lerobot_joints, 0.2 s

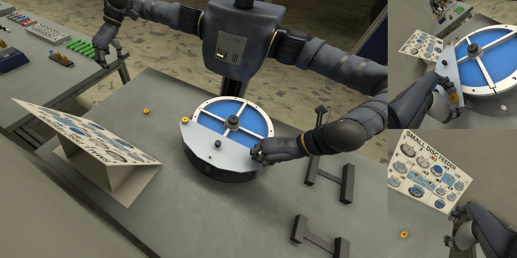R joints 113 83 -86 127 78 -89 55, 439 -351 242, 0 0 -100, 98 -20 0, 36, tips 15 21 124, 24 72 125, 6 72 125, -10 40 66, -22 39 60. L joints 95 75 -92 104 120 -68 -51, 464 302 132, -1 1 -100, -25 97 1, 36, tips 15 -21 124, 24 -72 125, 6 -72 125, -10 -40 66, -21 -39 59. Torso joints 603. Base. Camera 815 230 641, -52 -30 -80, -51 86 1
{"right_j1.pos": 113.3, "right_j2.pos": 82.6, "right_j3.pos": -86.1, "right_j4.pos": 127.4, "right_j5.pos": 78.5, "right_j6.pos": -88.5, "right_j7.pos": 54.6, "right_grip.pos": 37, "right_thumb_x.pos": 14.7, "right_thumb_y.pos": 21.4, "right_thumb_z.pos": 124.3, "right_index_x.pos": 24.1, "right_index_y.pos": 72.0, "right_index_z.pos": 124.9, "right_middle_x.pos": 6.4, "right_middle_y.pos": 72.3, "right_middle_z.pos": 125.0, "right_ring_x.pos": -9.8, "right_ring_y.pos": 40.0, "right_ring_z.pos": 65.9, "right_little_x.pos": -21.5, "right_little_y.pos": 38.7, "right_little_z.pos": 60.0, "left_j1.pos": 95.4, "left_j2.pos": 75.1, "left_j3.pos": -92.0, "left_j4.pos": 104.3, "left_j5.pos": 120.0, "left_j6.pos": -68.4, "left_j7.pos": -51.3, "left_grip.pos": 37, "left_thumb_x.pos": 14.9, "left_thumb_y.pos": -21.1, "left_thumb_z.pos": 124.3, "left_index_x.pos": 23.6, "left_index_y.pos": -72.1, "left_index_z.pos": 125.2, "left_middle_x.pos": 6.4, "left_middle_y.pos": -71.6, "left_middle_z.pos": 124.7, "left_ring_x.pos": -9.6, "left_ring_y.pos": -40.3, "left_ring_z.pos": 66.0, "left_little_x.pos": -21.4, "left_little_y.pos": -39.3, "left_little_z.pos": 59.0, "t1.pos": 602.9, "forward.pos": 0.0, "left.pos": 0.0, "turn_left.pos": 0.0}

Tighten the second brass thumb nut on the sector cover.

{"right_j1.pos": 113.2, "right_j2.pos": 82.7, "right_j3.pos": -86.1, "right_j4.pos": 127.5, "right_j5.pos": 78.4, "right_j6.pos": -88.5, "right_j7.pos": 54.7, "right_grip.pos": 37, "right_thumb_x.pos": 14.8, "right_thumb_y.pos": 21.4, "right_thumb_z.pos": 124.3, "right_index_x.pos": 24.0, "right_index_y.pos": 71.9, "right_index_z.pos": 124.9, "right_middle_x.pos": 5.7, "right_middle_y.pos": 72.2, "right_middle_z.pos": 125.0, "right_ring_x.pos": -9.9, "right_ring_y.pos": 40.2, "right_ring_z.pos": 65.4, "right_little_x.pos": -21.3, "right_little_y.pos": 38.6, "right_little_z.pos": 60.0, "left_j1.pos": 96.2, "left_j2.pos": 80.9, "left_j3.pos": -92.4, "left_j4.pos": 114.7, "left_j5.pos": 104.7, "left_j6.pos": -57.8, "left_j7.pos": -20.7, "left_grip.pos": 37, "left_thumb_x.pos": 14.8, "left_thumb_y.pos": -20.8, "left_thumb_z.pos": 124.3, "left_index_x.pos": 23.5, "left_index_y.pos": -71.4, "left_index_z.pos": 125.1, "left_middle_x.pos": 6.5, "left_middle_y.pos": -71.8, "left_middle_z.pos": 124.8, "left_ring_x.pos": -9.6, "left_ring_y.pos": -40.3, "left_ring_z.pos": 66.1, "left_little_x.pos": -21.2, "left_little_y.pos": -39.3, "left_little_z.pos": 58.7, "t1.pos": 602.9, "forward.pos": -0.1, "left.pos": 0.0, "turn_left.pos": 0.0}
